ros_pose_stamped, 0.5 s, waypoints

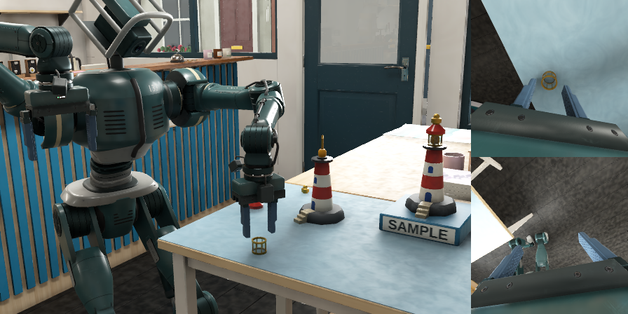R 411 -298 274, 0 0 -100, 0 -100 0, 110. L 569 73 55, 0 0 -100, 23 97 0, 52. Base. Camera 1436 -620 497, -78 57 -24, 59 80 -3
right_pose: {position: {x: 0.4106, y: -0.2981, z: 0.2741}, orientation: {x: -1.000, y: 0.000, z: 0.000, w: 0.000}}
right_gripper: {position: 0.1100}
left_pose: {position: {x: 0.5689, y: 0.0729, z: 0.0551}, orientation: {x: -0.114, y: -0.993, z: 0.001, w: 0.001}}
left_gripper: {position: 0.0518}
base: {forward: 0.0000, left: 0.0000, turn_left: 0.000}

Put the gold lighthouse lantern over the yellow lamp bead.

right_pose: {position: {x: 0.4110, y: -0.2980, z: 0.2746}, orientation: {x: -1.000, y: 0.000, z: 0.000, w: 0.000}}
left_pose: {position: {x: 0.5687, y: 0.0727, z: 0.0166}, orientation: {x: -0.110, y: -0.994, z: -0.001, w: -0.002}}
base: {forward: -0.0001, left: 0.0000, turn_left: 0.000}
